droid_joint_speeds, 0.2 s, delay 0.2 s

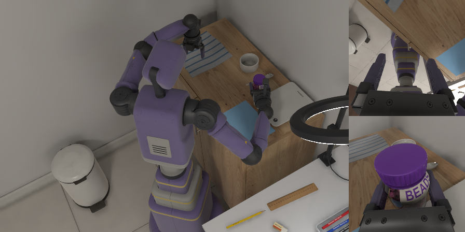R joints -13 44 14 104 112 -20 112, 407 -298 82, 94 32 -15, 32 -95 0, 58. L joints 104 5 -77 63 90 -105 -130, 424 -11 210, 0 0 -100, -14 -99 0, 68. Torso joints 315. Camera -768 -455 1463, 54 27 -80, 29 -95 -13

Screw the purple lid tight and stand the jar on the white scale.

[0.28, -0.04, 0.40, -0.80, 0.28, -0.62, -0.46, 0.29, 0.00, 0.01, 0.00, 0.00, 0.00, 0.00, 0.00, 0.00, 0.000]
